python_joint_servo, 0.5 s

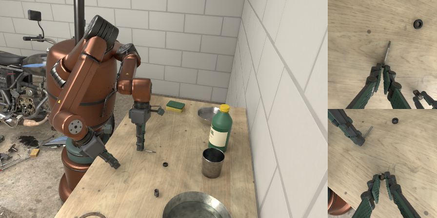R joints 138 43 125 120 71 73 20, 449 -533 34, 35 36 -86, 71 -71 -1, 16. L joints 125 -17 -84 36 117 -76 75, 516 -398 26, 1 -18 -98, -1 -98 18, 7. Torso joints 288. Camera 782 -1191 713, -18 84 -51, 97 23 3
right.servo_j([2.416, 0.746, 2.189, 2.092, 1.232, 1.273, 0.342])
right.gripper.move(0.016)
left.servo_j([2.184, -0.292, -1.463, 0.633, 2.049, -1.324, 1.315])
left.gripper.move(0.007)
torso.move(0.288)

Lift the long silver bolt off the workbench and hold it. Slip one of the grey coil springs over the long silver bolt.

right.servo_j([2.441, 0.720, 2.122, 1.963, 1.120, 1.440, 0.605])
right.gripper.move(0.000)
left.servo_j([2.241, -0.087, -1.563, 1.037, 1.969, -1.043, 1.268])
left.gripper.move(0.000)
torso.move(0.287)
